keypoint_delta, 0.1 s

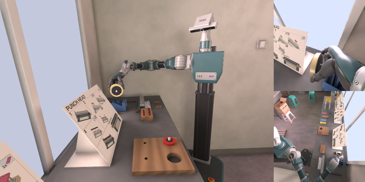R -166 226 1007, 6 81 -58, -100 0 -10, 63, tips 15 -7 124, 15 97 125, 6 45 63, -10 43 56, -22 42 51. Base. Camera 432, -1 25 97, 100 6 0

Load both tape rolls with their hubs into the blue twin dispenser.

R472522555471483470500482486t500523503i501475501m500500500r500500500l500500500 B500500500
